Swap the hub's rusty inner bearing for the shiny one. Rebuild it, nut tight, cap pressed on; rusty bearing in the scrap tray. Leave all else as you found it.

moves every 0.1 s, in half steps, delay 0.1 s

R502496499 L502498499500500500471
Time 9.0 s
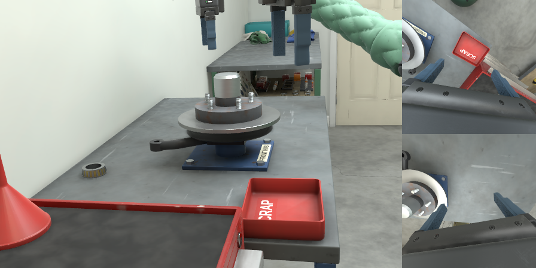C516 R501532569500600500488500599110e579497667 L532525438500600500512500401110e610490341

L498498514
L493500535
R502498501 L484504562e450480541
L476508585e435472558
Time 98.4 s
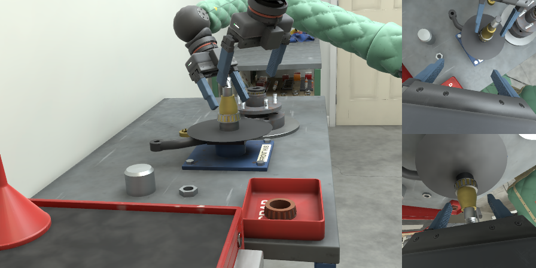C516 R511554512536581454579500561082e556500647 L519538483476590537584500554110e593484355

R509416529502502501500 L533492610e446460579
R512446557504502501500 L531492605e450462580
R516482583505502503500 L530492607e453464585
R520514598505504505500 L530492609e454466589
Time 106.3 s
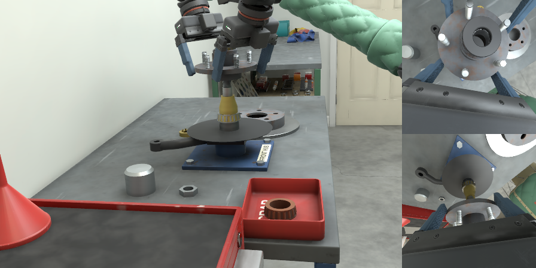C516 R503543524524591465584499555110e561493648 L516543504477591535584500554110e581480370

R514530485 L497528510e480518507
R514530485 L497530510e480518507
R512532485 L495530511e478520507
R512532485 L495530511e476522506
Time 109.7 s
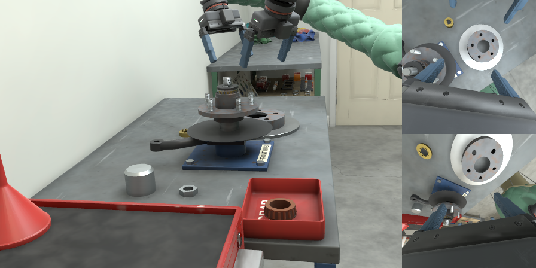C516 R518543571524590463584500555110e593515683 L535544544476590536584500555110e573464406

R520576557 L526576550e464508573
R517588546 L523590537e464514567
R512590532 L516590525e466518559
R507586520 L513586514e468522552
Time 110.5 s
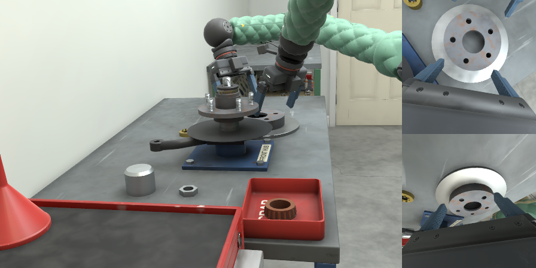C516 R522577586524590463584500555110e602532691 L541577557476590537584500554110e564466426

R502506499 L503508497e487512509
R502502499 L502502499
hold
hold
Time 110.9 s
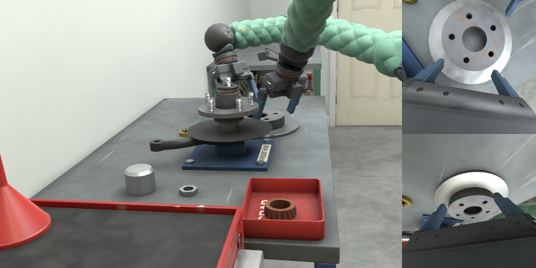C516 R522579586524590463584500555110e602532691 L541579557476590537584500554110e563467427

hold
R501510498 L501510498
R499524498499502502500 L501524498
R501528498 L500528500
R505522497 L499522504
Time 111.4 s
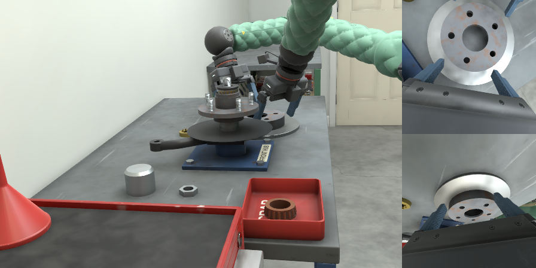C516 R522583586523590463584500554110e602534692 L541583557476590537584500554110e562468429

R508512492 L498512506
R509502488 L496502507
R507496487 L496498507
R507496487 L494498509
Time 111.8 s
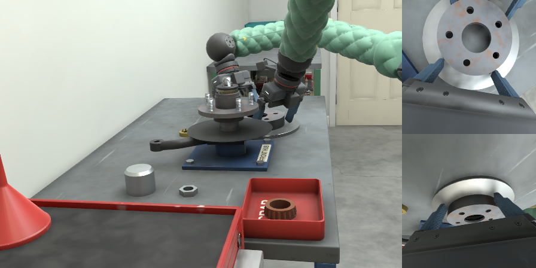C516 R523586585523590463584501554110e602534691 L540585558476590537584500554110e560470431

R508496486 L491498510
R510496484 L490498514
R511496482
hold
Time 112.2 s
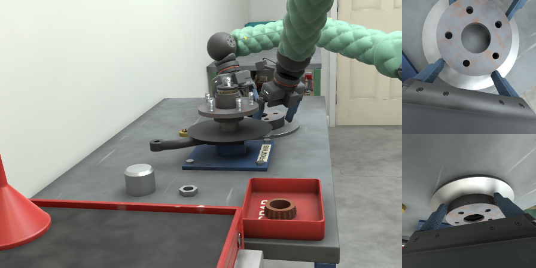C516 R523585585523591465583501555110e601534691 L540585558477591535584500554110e560470431

hold
R513474483 L490476516e497502510
R513450481 L490450516505500503500e504496501
R514418479e494474492 L490416516e512488487
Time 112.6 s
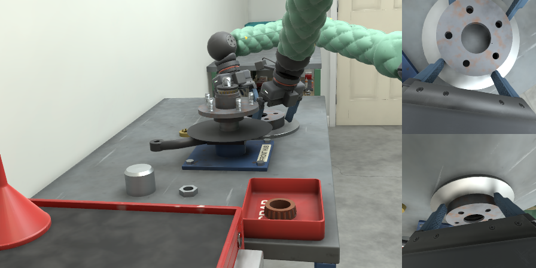C516 R523584585522591465583500555110e602533691 L540584559478592534584500554110e561469430

R517400475495502497500e490466489 L493394513e516484477
R516392471e487466488 L492386508e515486473
R510390468e481464485 L486384505e516488471
R506392462e474460479 L481386501
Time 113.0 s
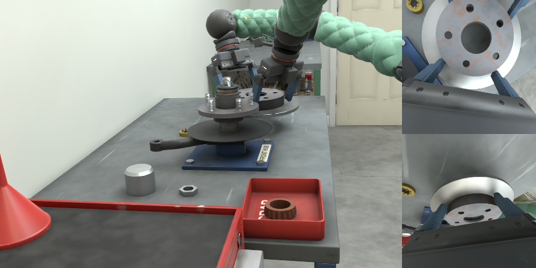C516 R523564584522592466584500555110e600525689 L540565557479592533584500554110e567464421

R503398455e473456476 L479392494
R500400446e466452471 L475392485
R498404435e462448465 L474398473
R494412420e453442457 L469406459
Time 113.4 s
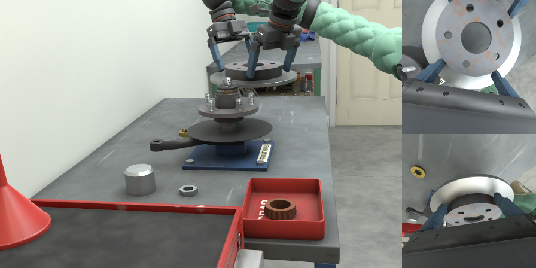C516 R520544578522592467584500555110e594514683 L537544552479592533584500554110e572462410

R491426409e447442449 L464420447
R485446397e440448443 L460440438
R483464390e436454438 L458460431
R480478385e434458435 L455476426
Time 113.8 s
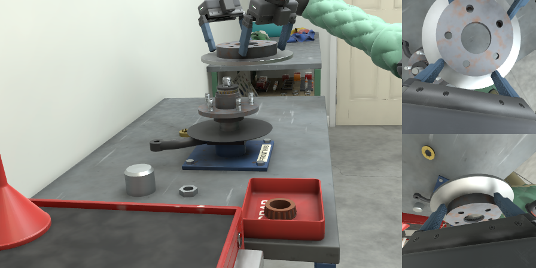C516 R514532562522592467584499555110e583501672 L531532536479592533585500553110e577466394

R481486383e431464430 L456484424
R485490384e433470431 L458488425
R485494384e432474427 L457490425
R487506389e434486429 L459504434
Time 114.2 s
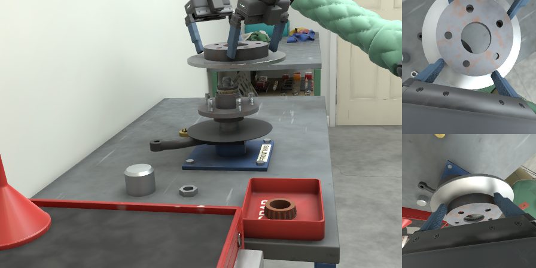C516 R506531542522592467584499554110e571492657 L523532515479592533585500553110e581473377

R491524400e440498437 L463522443
R499544425e449514458 L471542468
R507556450e460526477 L481552493
R515548467e470526488 L489544512
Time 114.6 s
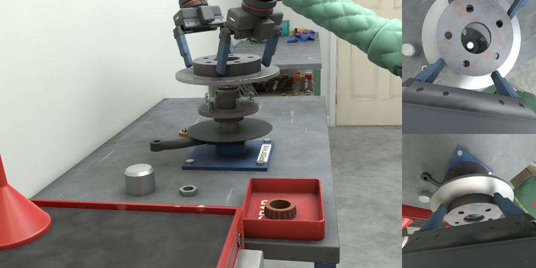C516 R501540528522592467584499554110e563492649 L518541501479592533585500553110e582480369

R519530474 L492528516
R521510474 L494508517
R520502472 L494500517
hold
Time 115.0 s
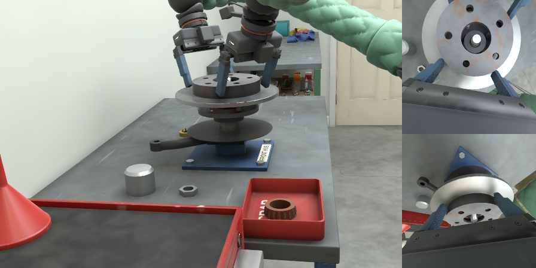C516 R501548527522592467584500555110e561494649 L518549501479592533585500553110e581482368

hold
hold
R519488476
R519490476 L491486518
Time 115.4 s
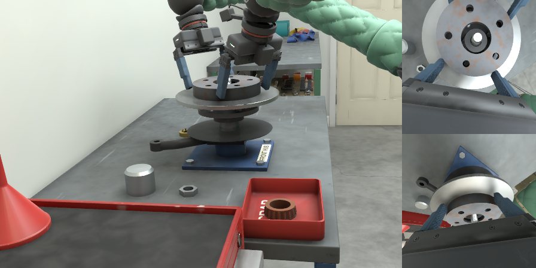C516 R501549527522592467584500555110e561494649 L517549501479592533584500554110e581482368

R521498474 L494494517
R522508473 L495504517
R519518474 L494514517
R517522473 L491520518
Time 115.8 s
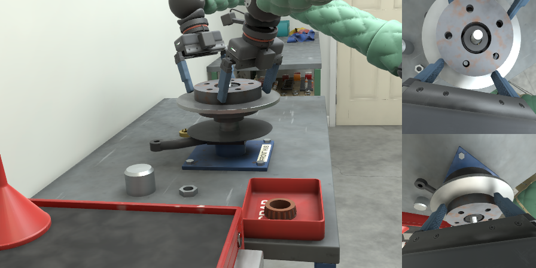C516 R501553527522592467584500555110e561496650 L518553501479592533584500554110e580484368

R517526475e481522493 L491524518
R519526476e484518492 L493522519
R519520476 L493516519
R519514476 L493510519e481516508
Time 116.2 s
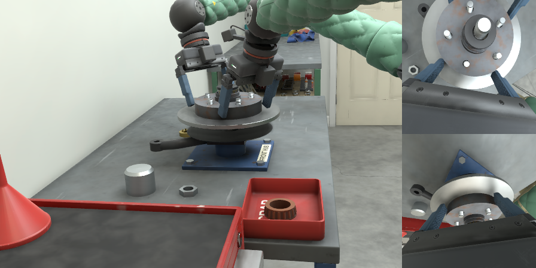C516 R501561527522592467584500555110e560498650 L518561501479592533584500554110e578486368

R519506476 L491502518
R519500476 L491500518
R517500475
hold
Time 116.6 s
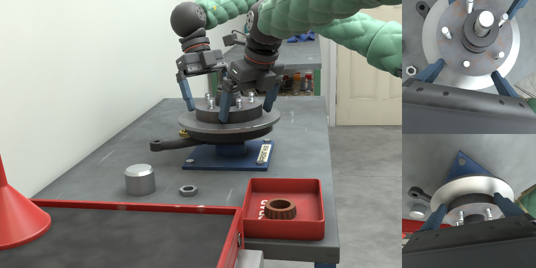C516 R501562527522592467584500555110e559499650 L518562501478591534584501554110e578486368

hold
R513500483 L495500511
R509500490 L501500504
R503500497 L505500497
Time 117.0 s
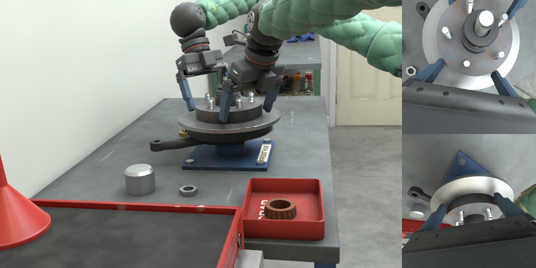C516 R501562527523591465584500555110e559500651 L518562501477591535584500554110e578487367

R499496504 L509496490
R499476504 L509478490
R499454504500500500460e500488494 L504452493500496500500
R494456515505500503460e502482492 L492438483497488497500
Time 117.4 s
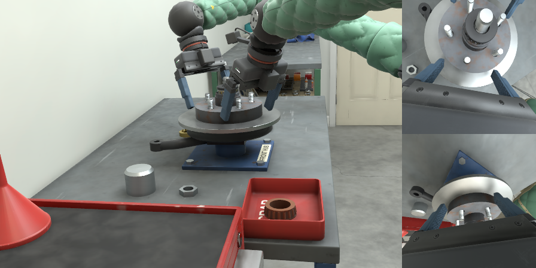C516 R500558528524590464584500555110e560500652 L519558499476590536584500555110e581486365

R486474531511500507460e502488494 L475436469493476494460
R470498558517500513460e506492500 L452456446488458489460
R457516578525500517474e507494504 L436476428484446483460
R452530591528500518500e507494504 L430488420483438479460
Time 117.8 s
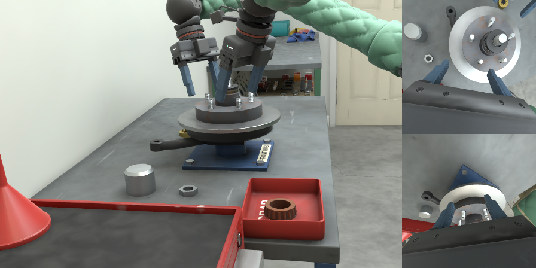C516 R494557540515596475584500555061e564497653 L509549489476595521565499576070e585479368

R451534593530500520500e505496503 L432492420483438477500
R457548586528500518500e501504504 L434506421488438476500
R463562571523500516500e490528508 L439522424490440477500
R473570549517500513500e479550509 L447548433493450478500
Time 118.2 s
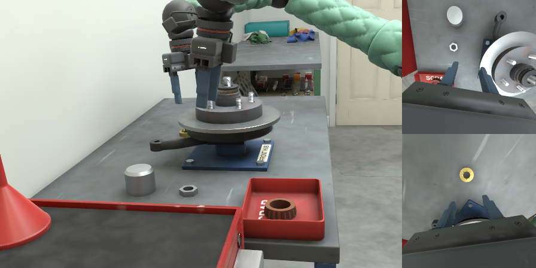C516 R484568559503600494584501555061e566499657 L494551472488599503523499597049e582475375

R486572531513500507500 L457570450496458483500
R495554513 L470586463497470487500e457538516
R499532504 L482590475500480492500e457540514
R504516501 L492586483499488496500
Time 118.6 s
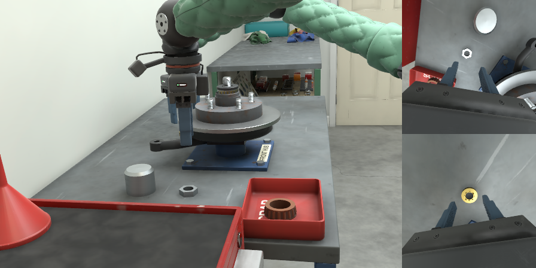C516 R482581563500600500584500555061e564505658 L486569464500600500499500600049e575481377

R504508499 L498572491500494500500
R502502499 L501554496500498500500
L499532498
L501518498
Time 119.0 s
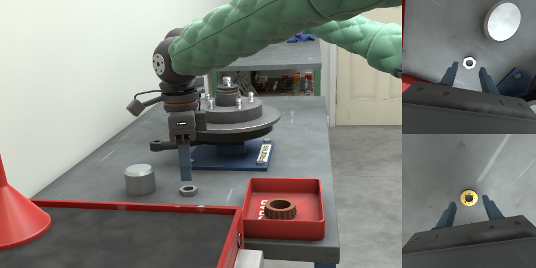C516 R482583563500600500584500555061e563506658 L485582463500600500496500600049e571487377

L502508499
hold
hold
hold
L502512499500498500500
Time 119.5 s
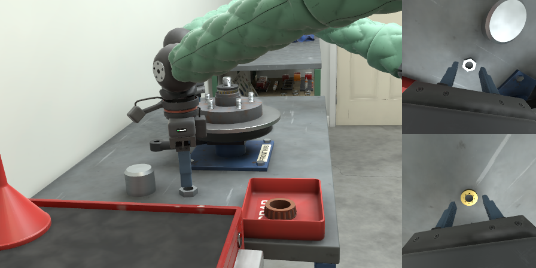C516 R482583563500600500584500555061e563506658 L485583463500600500496500600049e570487377

L502524499499496502500
L502524499
L504518499
L504512499
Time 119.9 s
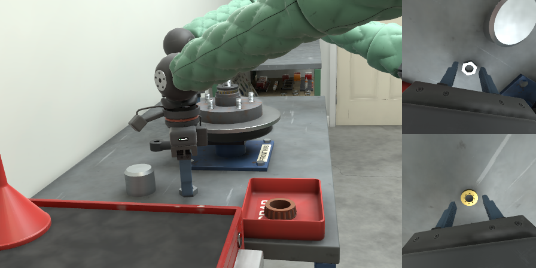C516 R482583563500600500584500555061e563506658 L486589463500600500494500600049e569489377

L502506499500500500460
L502502499500500500460e487508511
L502500499500500500460e487508509
L502498499502500501460e488510507
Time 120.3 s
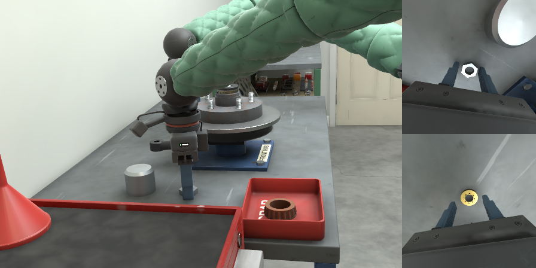C516 R482583563500600500584500555061e563506658 L486590463500600499494501600031e569489377

L502500499502500501490e488512505
L502498499500500500490
L502498499500500500490
hold
hold
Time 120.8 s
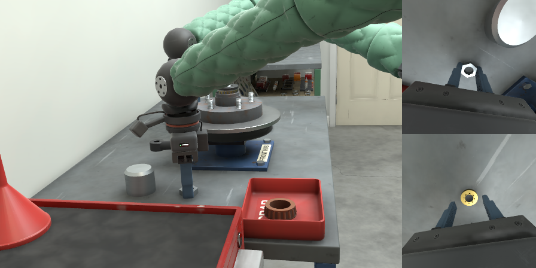C516 R482583563500600500584500555061e563506658 L486590463500600500494500600031e569489377

hold
L502476499
L502450501
L507422506500496500500
L511406513500494500500
L516400527500490500500e509460527
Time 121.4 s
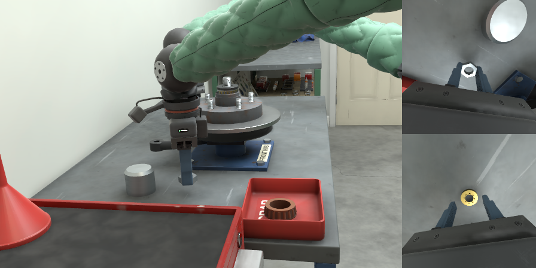C516 R482583563500600500584500555061e563506658 L486578464500600500492500600031e573483377

L519404538500484500500
L526410552500478500500
L531420564500474500500
L535432571500472500500
